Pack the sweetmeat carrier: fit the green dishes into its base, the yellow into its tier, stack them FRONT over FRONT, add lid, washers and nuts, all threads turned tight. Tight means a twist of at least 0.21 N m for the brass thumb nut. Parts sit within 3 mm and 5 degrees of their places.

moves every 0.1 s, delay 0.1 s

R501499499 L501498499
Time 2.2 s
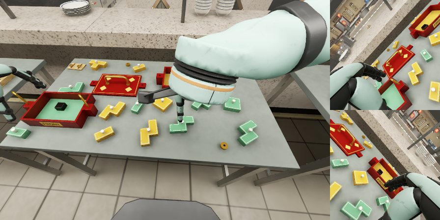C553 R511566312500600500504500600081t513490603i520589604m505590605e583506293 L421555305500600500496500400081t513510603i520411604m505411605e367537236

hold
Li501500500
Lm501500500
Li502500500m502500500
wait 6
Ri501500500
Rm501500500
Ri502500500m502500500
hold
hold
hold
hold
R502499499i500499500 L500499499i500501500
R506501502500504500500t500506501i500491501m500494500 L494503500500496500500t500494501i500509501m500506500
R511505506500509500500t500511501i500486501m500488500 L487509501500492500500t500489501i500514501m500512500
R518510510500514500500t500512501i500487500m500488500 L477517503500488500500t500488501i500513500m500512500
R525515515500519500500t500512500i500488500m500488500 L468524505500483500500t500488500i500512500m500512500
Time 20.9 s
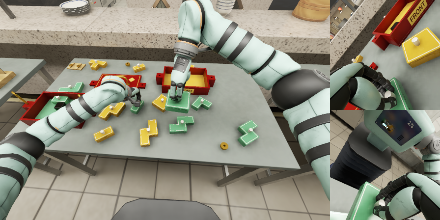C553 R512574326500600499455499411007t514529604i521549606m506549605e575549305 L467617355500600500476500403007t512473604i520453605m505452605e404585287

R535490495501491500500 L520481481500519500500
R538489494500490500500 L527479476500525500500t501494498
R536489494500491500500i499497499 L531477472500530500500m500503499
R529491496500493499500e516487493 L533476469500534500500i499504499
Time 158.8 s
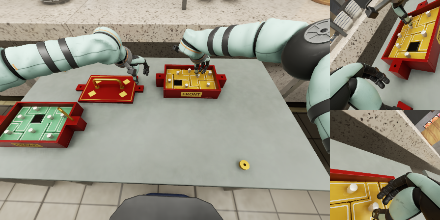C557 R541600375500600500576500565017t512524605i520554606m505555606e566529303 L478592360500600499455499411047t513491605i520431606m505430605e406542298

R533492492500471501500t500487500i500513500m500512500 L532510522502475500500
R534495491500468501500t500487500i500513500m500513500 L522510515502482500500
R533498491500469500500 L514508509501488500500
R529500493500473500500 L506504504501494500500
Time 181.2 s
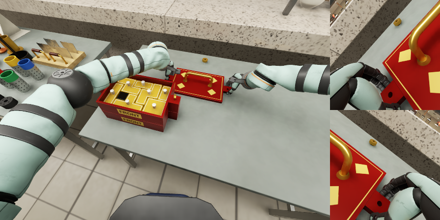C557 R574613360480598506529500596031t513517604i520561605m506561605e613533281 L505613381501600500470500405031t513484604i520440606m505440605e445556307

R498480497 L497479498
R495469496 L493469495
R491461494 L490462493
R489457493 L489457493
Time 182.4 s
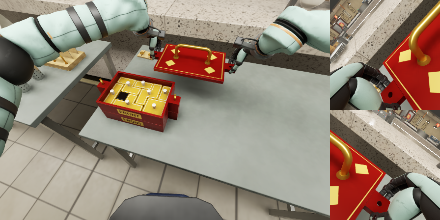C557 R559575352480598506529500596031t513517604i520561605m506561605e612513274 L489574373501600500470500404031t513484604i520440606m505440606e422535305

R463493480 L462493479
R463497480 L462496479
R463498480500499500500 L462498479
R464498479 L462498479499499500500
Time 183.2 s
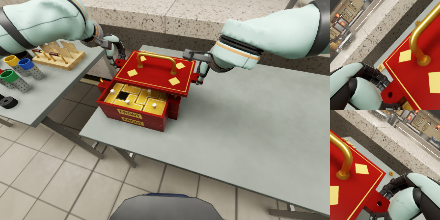C557 R527573335481598506528499596031t513517604i520561605m506561605e595506285 L457572355501600500471500404031t513484604i520440606m505440606e391532286

R468508481e470499514 L466508481
R475508485e475502512 L474508485
R484506490e483502508 L482506489t499486497i500507498m500508498
R493504494 L492503494
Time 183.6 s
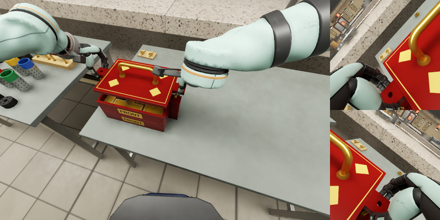C557 R513576327481598506528499596031t513517604i520561605m506561605e583505290 L443576348501600500471500404031t513484604i520440606m505440606e382531274

L499499497
hold
hold
L500497499
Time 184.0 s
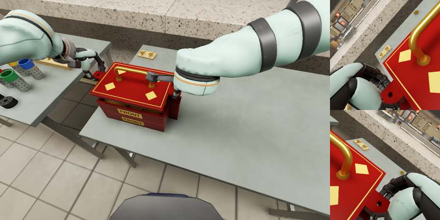C557 R510578326481598506528500596031t513517604i520561605m506561605e580505291 L441578347500600500471500404031t513484604i520440605m505440606e380531272

hold
R502498499
R504498499
Rt499513497i500493498m499493498
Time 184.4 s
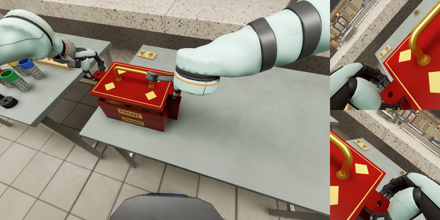C557 R510578326481598506528500596031t513517604i520561605m506561605e580505292 L441578347500600500471500404031t513484604i520440605m505440606e380531272

hold
hold
L500498499
R502499498 L500500499
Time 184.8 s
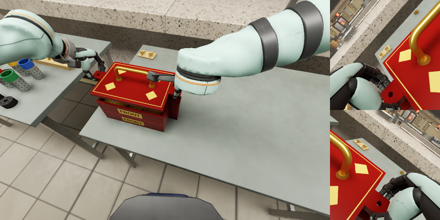C557 R511578326480598506528500596031t513517604i521561605m505561605e581505291 L441578347500600500471500404031t513484604i520440605m506440606e380531272

R502501498501500499500 L501502499501500499500
R502503498 L501503499
R502503499 L500503499
R502503499 L500503499
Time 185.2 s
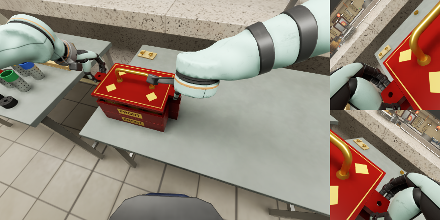C557 R511579326481598507528499596031t513517604i521561605m505561605e580505292 L441579347501600501471501404031t513484604i520440605m506440606e380532272

R502503498 L501503499
R502504498 L501503499
R502504499 L500503499
R502504499 L500503499
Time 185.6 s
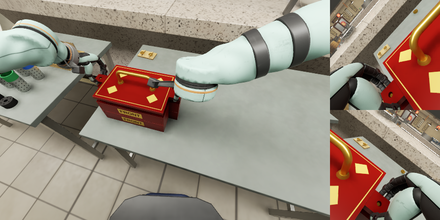C557 R511582326481598507528499596031t513517604i521561605m505561605e580507293 L441582347501600501471501404031t513484604i520440605m506440606e380533272

R502504498 L500503499
R502503498 L500503499
R502503499 L500503499
R502503499 L500504499
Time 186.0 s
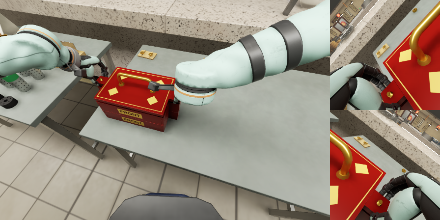C557 R511585326481598507528499596031t513517604i521561605m505561605e579509294 L441585347501600501471501404031t513484604i520440605m506440606e380534273

R502503499 L500504499
R502502498
L500499499
hold
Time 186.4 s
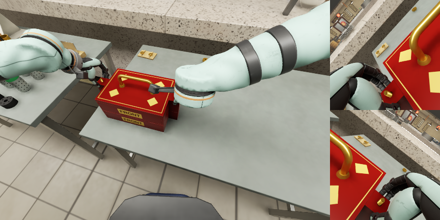C557 R511586326481598507528499596031t513517604i521561605m505561605e579509294 L441586347501600501471501404031t513484604i520440605m506440606e380535273

hold
R501498499 L501498499
hold
hold
hold
R501498499
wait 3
Rt499511498i499494499m500495499 Lt500489498i499506499m500506498
R501499499t500504500i500498500m500498500 Lt500496500i500502500m500502500
R502499499t500499500i500501500m500501500 L500499499t500501500i500499500m500499500
Rt500499500i500501500m500501500 Lt500501500i500499500m500499500
Rt500499500i500502500m500502500 L500499499t500502500i500498500m500498500
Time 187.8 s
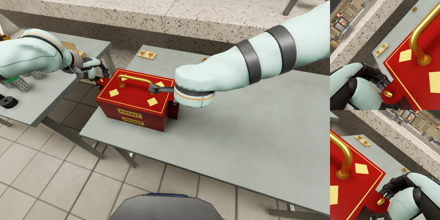C557 R511586326481598507528499596034t513516605i521562605m505562605e579509294 L441586347501600501471501404034t513485605i521439605m506439606e380535273

Rt500498500i500502500m500502500 Lt500502500i500498500m500498500
Rt500495500i500505500m500504500 Lt500505500i500495500m500494500
Ri500504500m500504500 Lt500503500i500495500m500494499
Rt500497500
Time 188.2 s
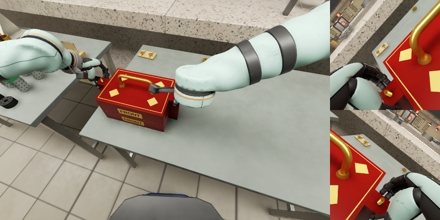C557 R511586326481598507528499596041t513512605i521566605m505566605e579509294 L441586347501600501471501404041t513489605i521435605m506435606e380535273

hold
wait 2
R501498499 L501497499
R502491499 L501491498
R505483499500498500500t500499500i499502500m500502500 L499485499
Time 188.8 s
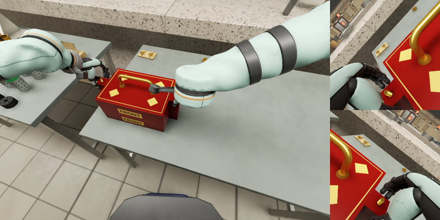C557 R511586326481598507528499596044t513511605i521567605m505568605e579509294 L441586347501600501471501404045t513490605i521433605m506432605e380534273

R517482500501490497500t500498500 L488483501500497500500
R531486502502482495500i500502500 L476483504500493501500t500501500i499498500m500499500
R545491503502474493500 L465488506500490501500t500502500
R554496504501469491500 L456496508500488501500i500498500
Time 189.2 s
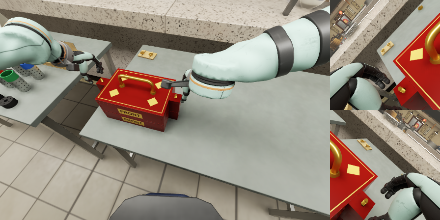C557 R518580327484599506513496599047t513509605i520569605m505569605e590506289 L435580348501600501476501403045t513490605i520432605m506432605e379532270

R553510504500469491500 L459508507500489501500
R548525504500472493500 L467517505500492501500
R537535503499478495500 L478517504500494501500
R526538502499484496500 L487513503500496500500
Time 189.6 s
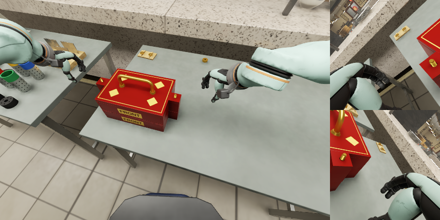C557 R541585329495600502468497595048t513509605i520570605m505569605e612512275 L417583352500600500491500400048t513491605i520431605m506431605e376532265

R517531501500489497500 L493507501
R511521500500494498500
R505510499500497499500
L501498498
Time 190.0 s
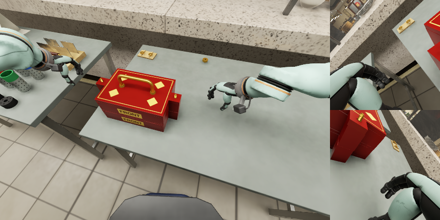C557 R550599330499600500451500587048t513509605i520570605m505569605e616518273 L414587352500600500495500400048t513491605i520431605m506431605e375533264

hold
hold
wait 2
L501498499
L502498500
